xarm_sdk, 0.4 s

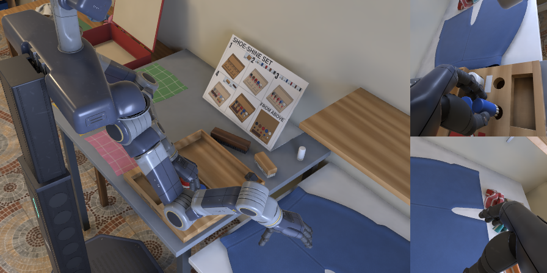R 312 -636 213, 0 0 -100, 91 -41 0, 96, tips 15 -12 123, 21 106 124, 4 106 125, -13 107 122, -28 104 102. L 239 -258 89, -1 -1 -100, -60 80 0, 19, tips 14 -29 124, 24 -62 125, 7 -64 126, -10 -43 56, -22 -41 51. Base. Camera -339 -1125 1290, 44 59 -67, 82 -57 4
right.set_servo_cartesian([311.7, -635.5, 213.0, -179.9, 0.0, 65.7])
right.set_gripper_position(850)
right.move_thumb(14.9, -12.0, 123.1)
right.move_index(21.1, 105.6, 124.2)
right.move_middle(3.9, 106.3, 125.3)
right.move_ring(-12.5, 106.7, 121.6)
right.move_little(-28.2, 104.4, 102.2)
left.set_servo_cartesian([239.2, -258.0, 89.3, 180.0, -0.7, -143.1])
left.set_gripper_position(164)
left.move_thumb(13.9, -29.4, 124.3)
left.move_index(23.8, -61.6, 125.2)
left.move_middle(6.9, -64.1, 125.6)
left.move_ring(-10.1, -42.8, 55.9)
left.move_little(-21.8, -41.3, 51.2)
base.move(0.0, 0.0, 0.0)

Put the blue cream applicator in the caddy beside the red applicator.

right.set_servo_cartesian([311.7, -635.6, 213.0, -179.9, 0.0, 65.7])
left.set_servo_cartesian([238.3, -256.4, 83.3, 180.0, -0.7, -143.1])
left.set_gripper_position(32)
left.move_thumb(14.6, -40.4, 121.4)
left.move_index(23.2, -57.8, 124.4)
left.move_middle(5.9, -57.6, 123.3)
left.move_ring(-10.6, -42.3, 56.5)
left.move_little(-21.1, -40.7, 51.8)
base.move(-0.2, 0.0, 0.0)
